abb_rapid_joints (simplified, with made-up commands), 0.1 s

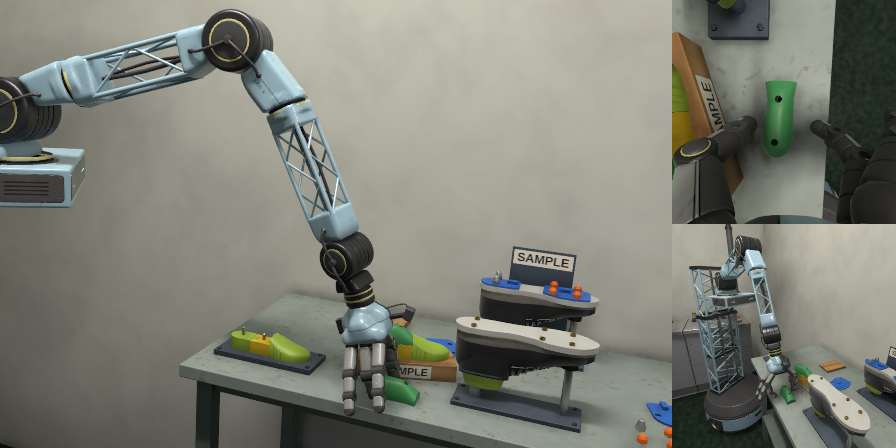R joints 25 66 -3 87 28 6 75, 793 -361 29, 32 -15 -93, -59 -80 -8, 73, tips 0 -49 175, 30 124 157, 0 47 178, -30 125 157. Torso joints 680. Camera 316 -1562 629, 27 94 -21, 96 -26 7
MoveAbsJ [24.6,66.3,-2.8,87.3,28.1,6.2,74.8], v10, fine, tool0;
g_MoveTo 73.1;
Set_thumb [0.0,-49.3,175.4];
Set_index [30.3,124.4,156.7];
Set_middle [0.0,47.1,177.5];
Set_ring [-30.3,124.7,156.5];
Set_torso [680.0];

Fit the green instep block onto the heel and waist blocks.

g_MoveTo 68.7;
Set_thumb [0.0,-45.8,175.4];
Set_middle [0.0,43.6,177.5];
Set_ring [-30.3,124.6,156.6];
